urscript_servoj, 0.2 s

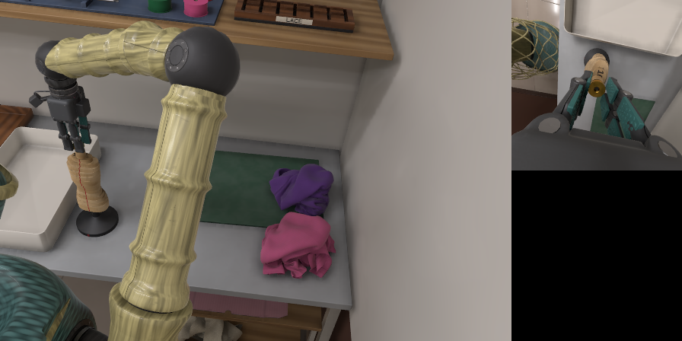R joints 144 8 54 102 -36 -66 -26, 614 122 319, 0 0 -100, 100 -2 0, 26. Torso joints 562. Base. Camera -204 -415 1058, 74 6 -67, 15 -99 8
servoj([2.5200, 0.1467, 0.9415, 1.7792, -0.6335, -1.1506, -0.4489])
rq_move(195)
set_torso([0.562])
set_base([0.000, 0.000, 0.0000])

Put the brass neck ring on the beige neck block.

servoj([2.5170, 0.1459, 0.9381, 1.7831, -0.6362, -1.1436, -0.4476])
rq_move(210)
set_base([0.000, 0.000, 0.0002])
